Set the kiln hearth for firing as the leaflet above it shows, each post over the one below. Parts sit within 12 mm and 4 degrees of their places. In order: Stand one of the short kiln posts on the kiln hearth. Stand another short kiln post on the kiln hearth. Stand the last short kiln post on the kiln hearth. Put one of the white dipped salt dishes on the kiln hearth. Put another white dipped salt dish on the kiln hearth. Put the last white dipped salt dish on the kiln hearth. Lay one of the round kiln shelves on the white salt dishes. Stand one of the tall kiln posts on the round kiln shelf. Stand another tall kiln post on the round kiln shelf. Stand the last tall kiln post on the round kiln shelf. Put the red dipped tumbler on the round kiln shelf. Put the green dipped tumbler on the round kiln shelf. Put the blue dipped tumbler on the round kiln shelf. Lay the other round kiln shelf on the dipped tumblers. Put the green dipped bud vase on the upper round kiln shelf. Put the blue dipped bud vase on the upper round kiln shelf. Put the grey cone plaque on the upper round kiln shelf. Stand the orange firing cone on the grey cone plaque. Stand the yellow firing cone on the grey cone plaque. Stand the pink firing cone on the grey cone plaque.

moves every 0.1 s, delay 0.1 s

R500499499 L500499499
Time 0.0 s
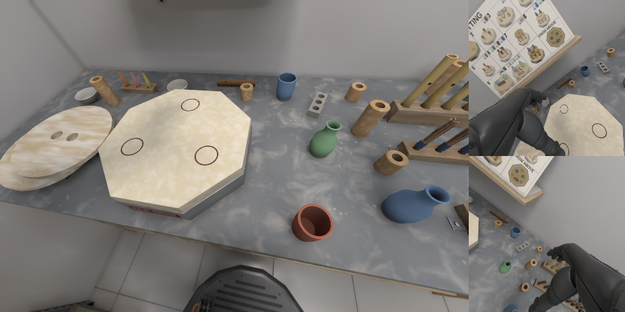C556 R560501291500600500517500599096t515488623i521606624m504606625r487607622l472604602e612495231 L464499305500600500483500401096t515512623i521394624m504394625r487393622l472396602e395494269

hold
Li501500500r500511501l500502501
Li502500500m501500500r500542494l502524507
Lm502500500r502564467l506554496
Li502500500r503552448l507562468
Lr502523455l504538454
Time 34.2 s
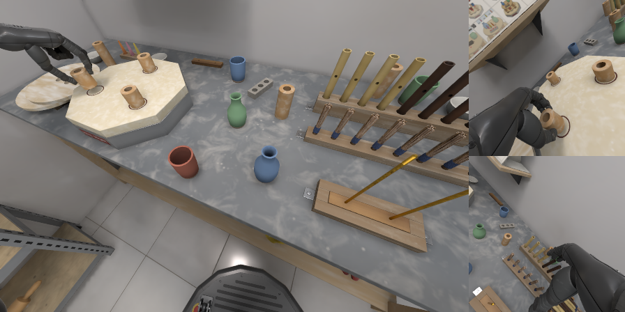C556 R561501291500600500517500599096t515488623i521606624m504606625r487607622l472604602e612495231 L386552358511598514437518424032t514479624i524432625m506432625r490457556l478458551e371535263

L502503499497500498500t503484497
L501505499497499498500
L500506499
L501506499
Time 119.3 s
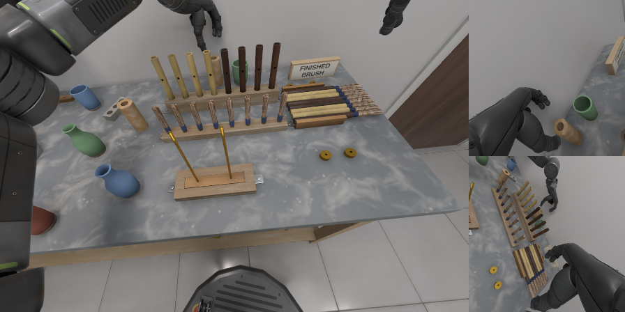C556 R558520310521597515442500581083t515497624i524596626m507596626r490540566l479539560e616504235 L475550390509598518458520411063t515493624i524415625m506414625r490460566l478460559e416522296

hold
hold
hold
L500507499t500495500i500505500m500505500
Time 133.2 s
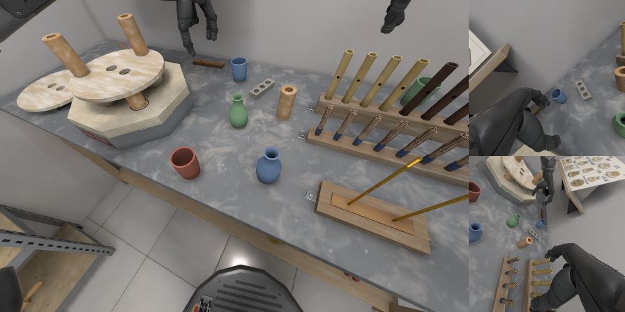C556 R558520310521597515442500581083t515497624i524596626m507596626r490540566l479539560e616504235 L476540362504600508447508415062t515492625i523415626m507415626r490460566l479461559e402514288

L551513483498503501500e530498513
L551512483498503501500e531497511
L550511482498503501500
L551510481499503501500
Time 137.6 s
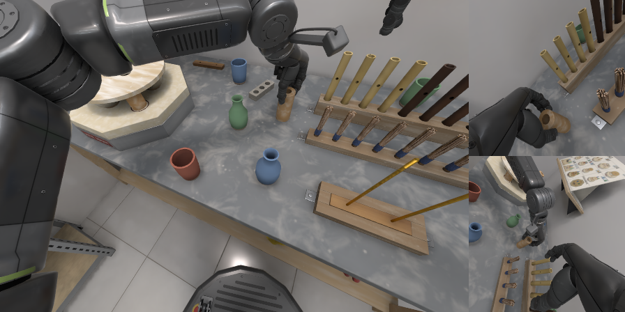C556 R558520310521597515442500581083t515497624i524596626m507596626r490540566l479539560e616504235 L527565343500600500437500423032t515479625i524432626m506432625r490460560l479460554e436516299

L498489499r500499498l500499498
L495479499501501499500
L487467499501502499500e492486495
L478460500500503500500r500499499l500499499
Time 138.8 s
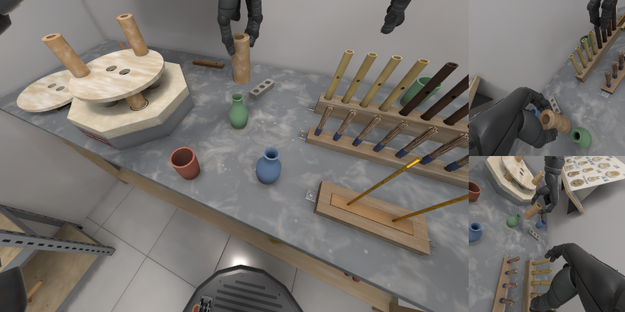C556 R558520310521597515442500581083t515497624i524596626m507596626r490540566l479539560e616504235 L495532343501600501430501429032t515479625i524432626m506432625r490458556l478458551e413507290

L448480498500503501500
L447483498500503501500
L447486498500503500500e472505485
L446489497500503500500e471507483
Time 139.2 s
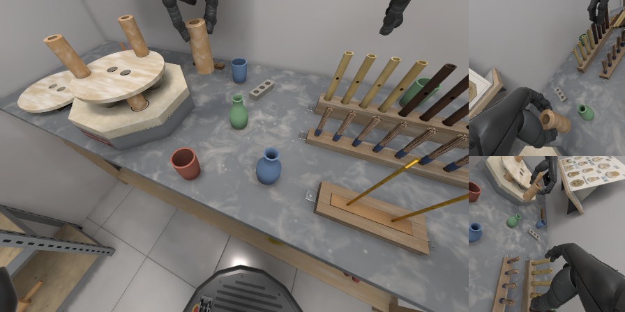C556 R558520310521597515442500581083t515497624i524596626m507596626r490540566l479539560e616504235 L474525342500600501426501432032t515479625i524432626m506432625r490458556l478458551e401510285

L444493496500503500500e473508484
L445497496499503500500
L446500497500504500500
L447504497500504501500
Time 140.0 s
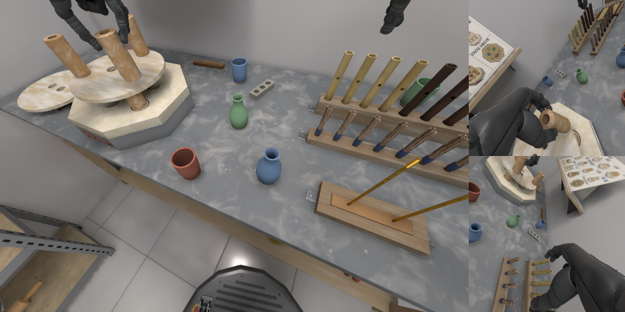C556 R558520310521597515442500581083t515497624i524596626m507596626r490540566l479539560e616504235 L432527340501600501420501440032t515479625i524432626m506432625r490458556l478458551e380520271

L487504499e497503498
hold
hold
L501498498500500501500
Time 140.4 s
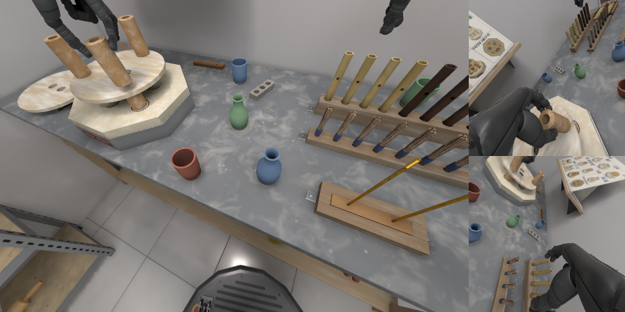C556 R558520310521597515442500581083t515497624i524596626m507596626r490540566l479539560e616504235 L427529340501600501419501441032t515479625i524432626m506432625r490458556l478458551e378522269

Lt502485497i499509498r500499500
hold
L501499500500500501500
L503501500499500502500
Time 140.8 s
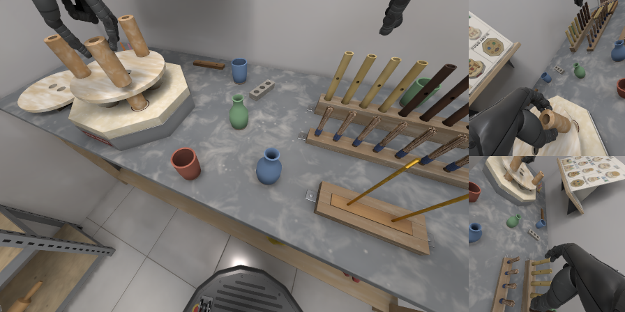C556 R558520310521597515442500581083t515497624i524596626m507596626r490540566l479539560e616504235 L427529340500600501419500441032t516479625i524432626m506432625r490457556l478458551e378522269

L504504501499500503500
L503507500
L502506500
L500503499
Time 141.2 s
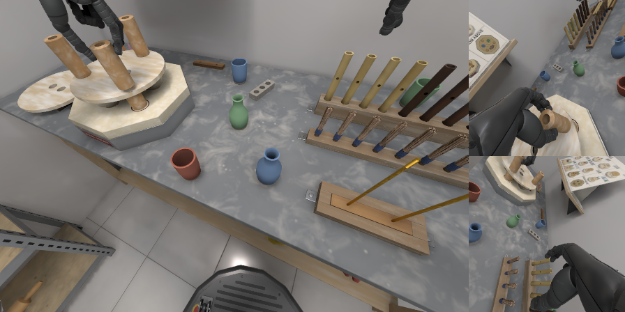C556 R558520310521597515442500581083t515497624i524596626m507596626r490540566l479539560e616504235 L428531340497600499419497441032t516479625i524432626m506432625r490457556l478458551e378521270

hold
hold
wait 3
L502498498500500501500
L503498498
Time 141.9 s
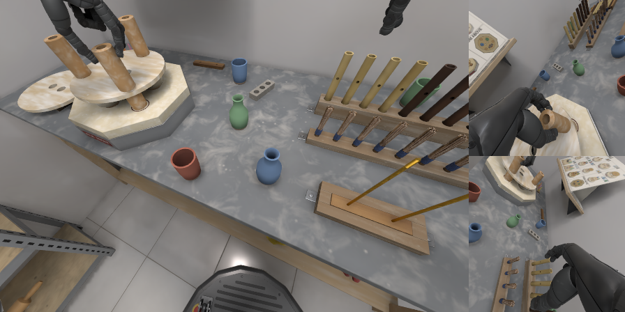C556 R558520310521597515442500581083t515497624i524596626m507596626r490540566l479539560e616504235 L428532340497600500419497441032t516479625i524432626m506432625r490457556l478458551e378522269

hold
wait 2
Lt500492499i499505499m500503499
Lt501500500i500501500m500501500
L500499499t500501500i500499500m500499500
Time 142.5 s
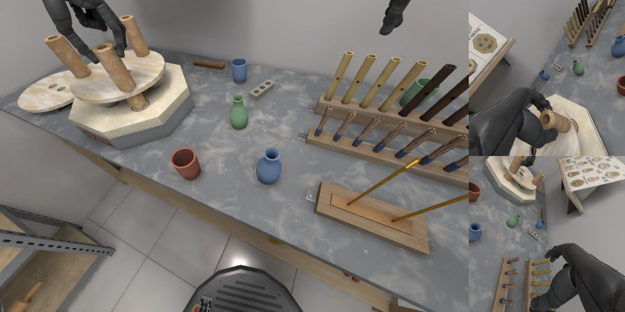C556 R558520310521597515442500581083t515497624i524596626m507596626r490540566l479539560e616504235 L429532340496600499419497441032t516479625i524432626m506432625r490457556l478458551e378522270

Lt500501500i500498500m500498500
Lt500501500i500497500m500497500
Lt500502500i500497500m500497500
Lt500507500i500491500m500491500r500501502l500501503
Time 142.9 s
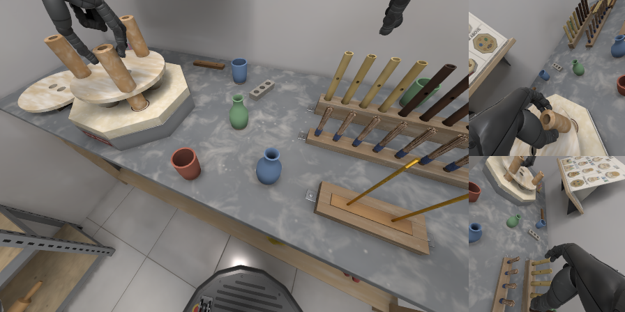C556 R558520310521597515442500581083t515497624i524596626m507596626r490540566l479539560e616504236 L428532340496600499419497441038t516482625i524429626m506429625r490457556l478458551e378522270

Lt499512500i500487500m500487500r500502506
Lt499515500i500483500m500483500r500501505l501502506
Lt499512499i500486499m500486499l501501503
Lm500491499r500500502l500500503
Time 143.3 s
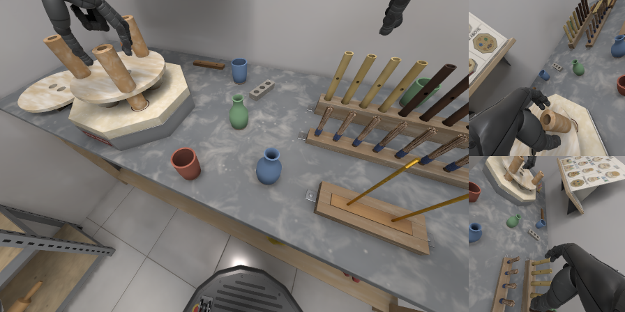C556 R558520310521597515442500581083t515497624i524596626m507596626r490540566l479539560e616504236 L428532340496600499419497441066t515495625i524413626m506413626r490459561l478460556e378522270

Lm500496500r500500502l500500502
Lr500500502
Lr500500502
L501493499r500500502l501500501
L501484499
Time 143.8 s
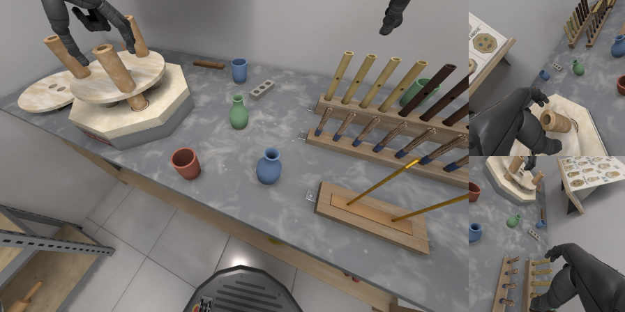C556 R558520310521597515442500581083t515497624i524596626m507596626r490540566l479539560e616504236 L428532340496600499419497441077t515499624i524408625m506407625r490459564l478460558e378522270

L504478494500502500500r500501501
L509479486500506499500r500501501l500501501
L516491477500510499500
L522510467500512499500
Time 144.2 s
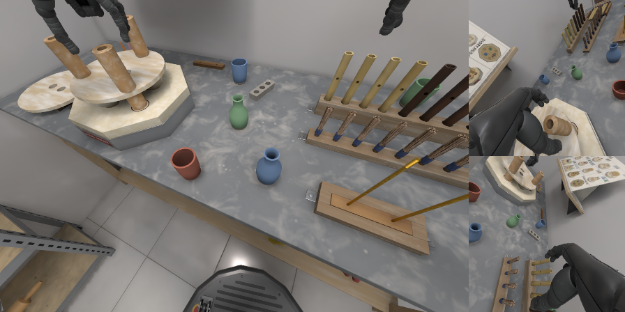C556 R558520310521597515442500581083t515497624i524596626m507596626r490540566l479539560e616504236 L431525337497600500416498446077t515499624i524407625m506407625r490460566l479461559e380519271

L526525461500513499500e486514488
L528530459500513499500e485514485
L529531460500512499500
L530532460499511499500
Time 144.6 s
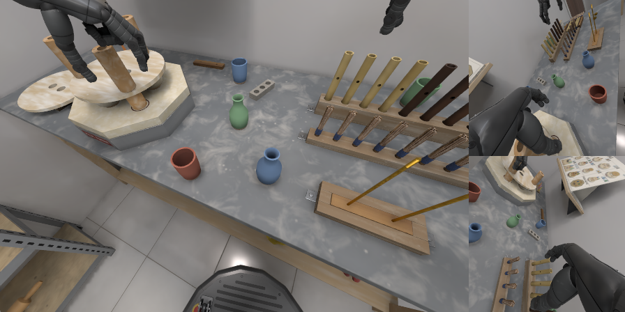C556 R558520310521597515442500581083t515497624i524596626m507596626r490540566l479539560e616504235 L441534322498600501408498461077t515499624i524407625m506407625r490460566l478461560e375523266

L531532461499511499500
L532532462500511499500
L533531464500511499500
L532529467500511499500
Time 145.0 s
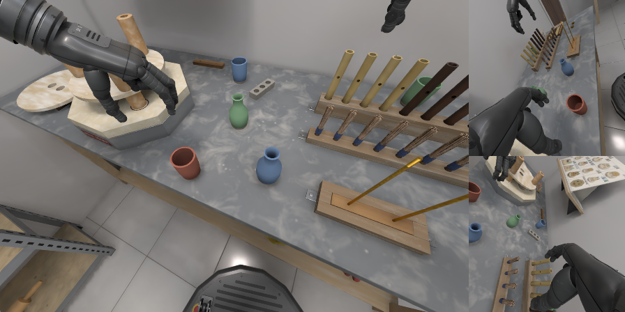C556 R558520310521597515442500581083t515497624i524596626m507596626r490540566l479539560e616504236 L454548307499600501403499476077t515499624i524407625m506407625r490460566l478461560e372528263

L528525472499510499500
L522519479499508499500e503502506
L514512487500506499500e503498504
L506505494500503499500e501498501
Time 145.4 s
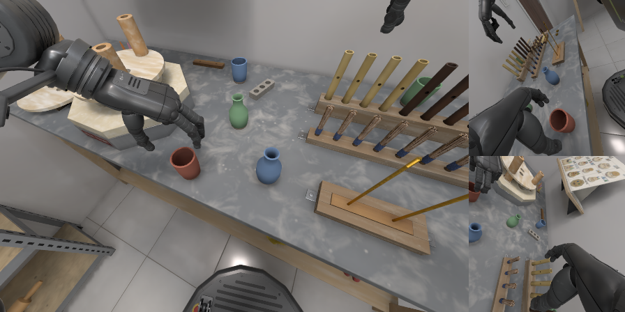C556 R558520310521597515442500581083t515497624i524596626m507596626r490540566l479539560e616504236 L464557298500600500401500488077t515499624i524407625m506407625r490460566l478461560e373530265

Le501500501
hold
hold
L500498499
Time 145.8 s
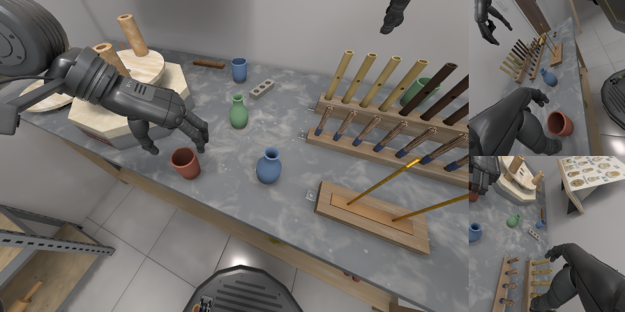C556 R558520310521597515442500581083t515497624i524596626m507596626r490540566l479539560e616504236 L465558297500600500400500490077t515499624i524407625m506407625r490460566l478461560e373530266

hold
L500502499t500493500i500507500m500505500
L500509500
L500515500i500506500m500505500
L500518499t500494500i500506500m500505500
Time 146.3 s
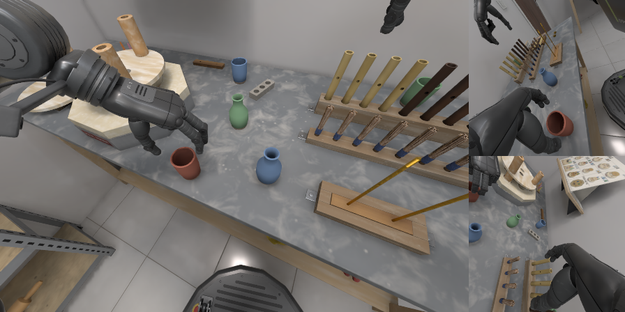C556 R558520310521597515442500581083t515497624i524596626m507596626r490540566l479539560e616504236 L465559297501600500400500490071t515496624i524411625m506410625r490460566l478461560e373531265

L500518498t500495500i500506500m500505500
L500517499t500495500i500506500m500505500
L500513499t500496500i500505500m500505500
Lt500496500i500505500m500505500
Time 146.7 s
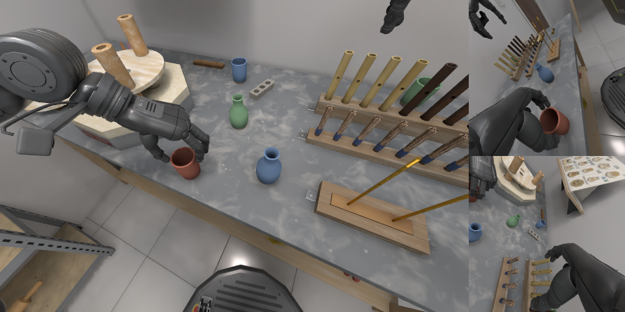C556 R558520310521597515442500581083t515497624i524596626m507596626r490540566l479539560e616504236 L465567297500600500400500490056t515489624i524420625m506416625r490460566l478461560e372533265

Lt500496500i500505500m500505500
Lt500496500i500504500m500505500
Lt500501500i500499500m500505500
Lm500505500
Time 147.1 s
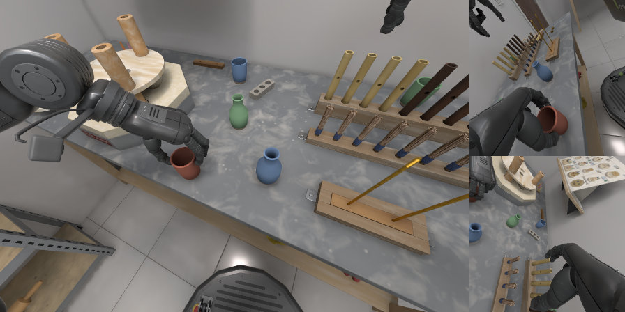C556 R558520310521597515442500581083t515497624i524596626m507596626r490540566l479539560e616504236 L465569297500600500400500490047t515486624i524424625m506423625r490460566l478461560e372534264

Lt501498500i499501500m500501500
Lt501491500i499504500m500501499r500500499l501499499
Lt501486499i499506500m500503499r500500497l501500497
Li500506499m500505498
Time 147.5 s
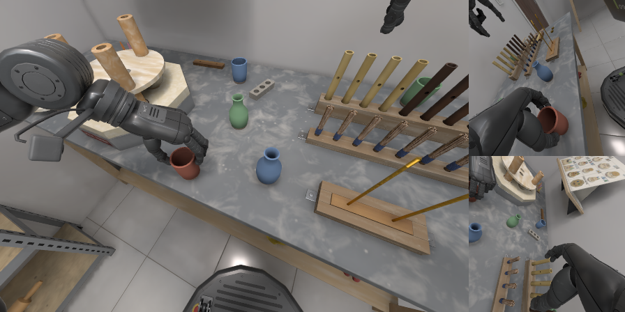C556 R558520310521597515442500581083t515497624i524596626m507596626r490540566l479539560e616504236 L465569297500600500400500490047t515486624i524424625m506424626r490460566l479461559e372534264

Lt500488498i500507499m500507498r500500497l501500497
L499494500i500508499r500500497l501499497
L496485501i499507499
L487478505500499500500m500506499r500500497l500500498
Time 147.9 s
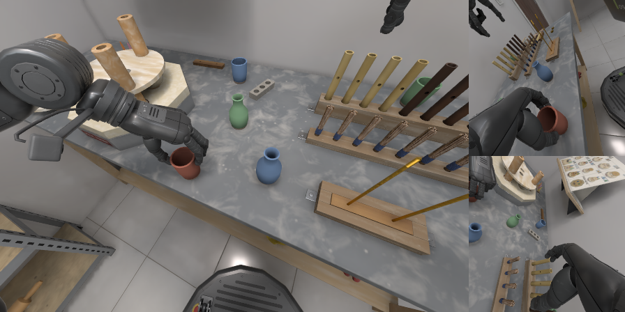C556 R558520310521597515442500581083t515497624i524596626m507596626r490540566l479539560e616504236 L465569297500600500400500490045t515484624i524425625m506424625r490460562l479461556e372534264

L474474510501497500500r500499497l500500498
L463474515500496500500
L456473517500497500500
L454473517500497501500r500499498l500499498
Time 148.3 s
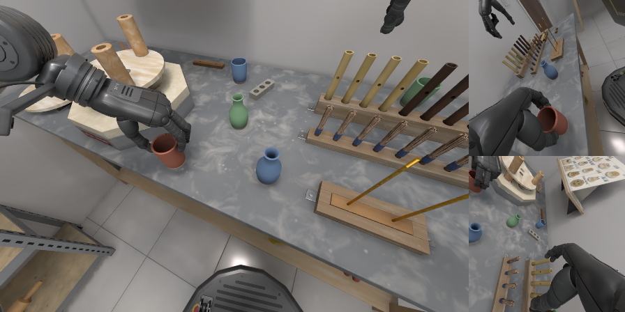C556 R558520310521597515442500581083t515497624i524596626m507596626r490540566l479539560e616504236 L456560301501600500401501487045t515484624i524425625m506425625r490459559l479460553e369534260

L455473517500497501500e493497488
L456471516500496501500
L456469516500496500500r500499499l500499499
L458469517500496500500
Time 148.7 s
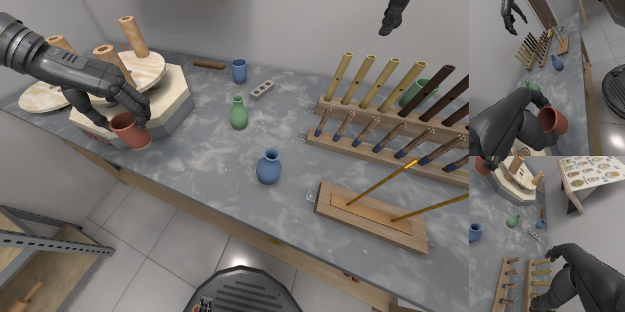C555 R558521310521597515442500581083t515497624i524596626m507596626r490540566l479539560e616504236 L438550308500600500402500482045t515484624i524425625m506425625r490459557l478459551e367534255

L459467520500496501500
L462466523500496501500
L465466527500496501500
L470470533501496501500e516481521
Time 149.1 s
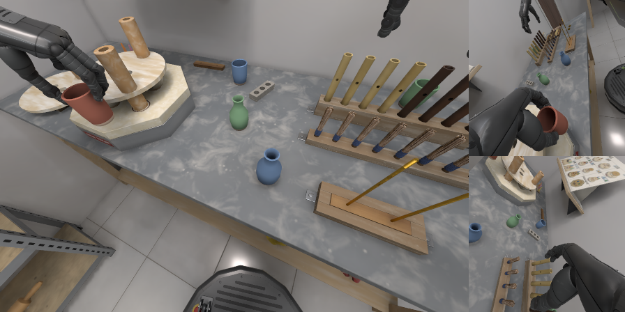C555 R558521310521597515442500581083t515497624i524596626m507596626r490540566l479539560e616504236 L421537316501600500403501477045t515484624i524425625m506425625r490458556l478459551e368532257

L474476541501495501500e520477525
L480486546501495501500
L486497547500495501500
L492507540500495501500
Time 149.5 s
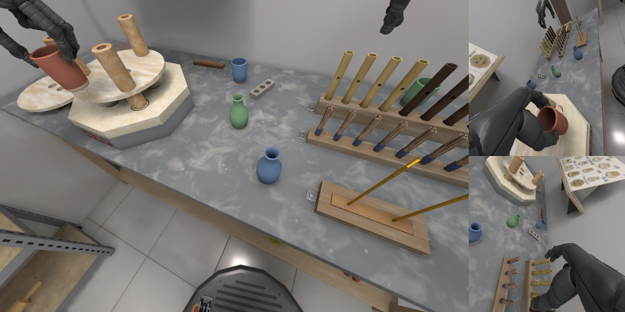C556 R558520310521597515442500581083t515497624i524596626m507596626r490540566l479539560e616504236 L410528329501600500404501472045t515484624i524425625m506425625r490458556l478459551e375523266

L496514529500495501500
L499513516
L500507506501498501500
hold
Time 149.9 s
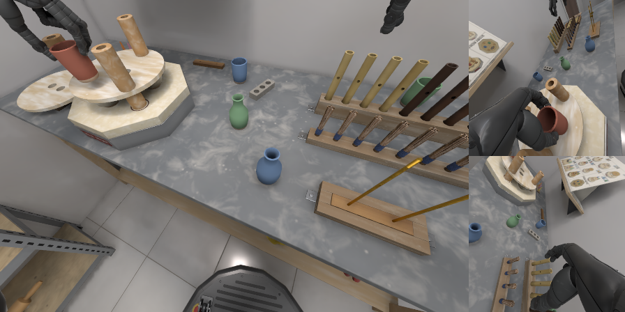C556 R558520310521597515442500581083t515497624i524596626m507596626r490540566l479539560e616504235 L406532343501600499406500466045t515484624i524425625m506425625r490458556l478459551e381522273

hold
L501498499
L501499499
L501502498
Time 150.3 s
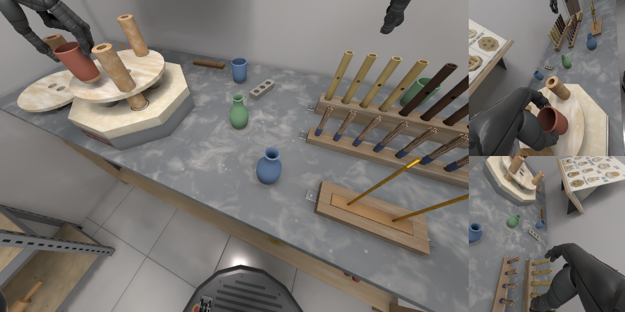C556 R558520310521597515442500581083t515497624i524596626m507596626r490540566l479539560e616504235 L406533344500600500406500465045t515484624i524425625m506425625r490458556l478459551e380522273

L501505497
L501507497
L501507498
L501504499
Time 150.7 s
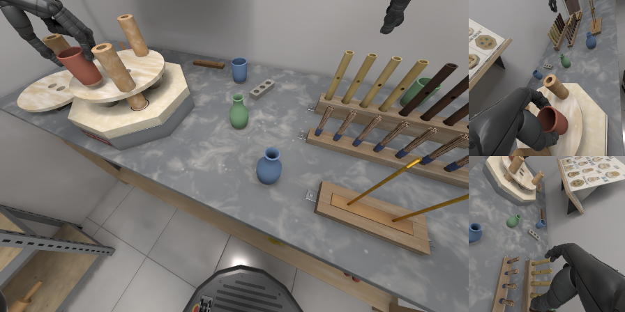C556 R558520310521597515442500581083t515497624i524596626m507596626r490540566l479539560e616504235 L406535344500600500407500465045t515484624i524425625m506425625r490458556l478459551e379524272

L501501499
hold
hold
hold
R509500505500501500500t500504500i500497500m500497500 Lt500494500i500503500m500503500
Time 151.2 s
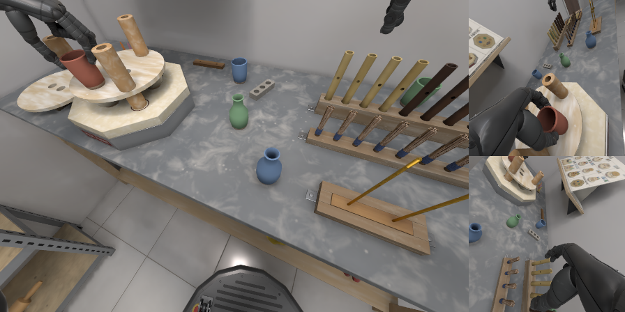C556 R558520310521597515442500581083t515497624i524596626m507596626r490540566l479539560e616504235 L406536344500600500406500465045t515484624i524425625m506425625r490458556l478459551e379525271

R519501513500502501500 Lt500499500i500501500m500501500
R530503522500503502500 L501499499t500501500i500499500m500499500
R538503529500503502500t500504501m500498500 L501497499t500501500i500498500m500498500
R542504533499504502500t499500500m500499500 L501489499t500502500i500497500m500497500
